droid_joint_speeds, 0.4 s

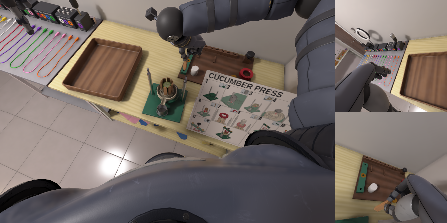R joints 99 31 -108 112 65 -104 137, 509 -177 239, 2 -3 -100, 54 -84 4, 0, tips 15 37 124, 16 55 126, 7 45 64, -11 42 56, -22 42 51. L joints 96 55 -69 108 67 -98 62, 552 269 430, 1 0 -100, -97 -26 -1, 96, tips 15 12 123, 21 -106 124, 4 -106 125, -13 -107 122, -28 -104 102. Torso joints 770. Base. Head -12 66. Camera 109 -13 657, 40 -8 -91, -21 -98 0

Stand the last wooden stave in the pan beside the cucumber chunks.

[0.15, -0.85, -0.22, -0.41, 0.77, 0.00, 0.93, 1.00, 0.001, -0.008, 0.001, -0.002, 0.007, 0.002, 0.000, -0.002, 0.012, 0.000, -0.003, 0.009, 0.002, -0.002, 0.007, -0.02, 0.00, -0.01, 0.01, -0.01, 0.01, 0.01, 0.00, 0.000, 0.000, 0.000, 0.000, 0.000, 0.000, 0.000, 0.000, 0.000, 0.000, 0.000, 0.000, 0.000, 0.000, 0.000, 0.009, 0.000, 0.000, 0.000, 0.00, 0.00]
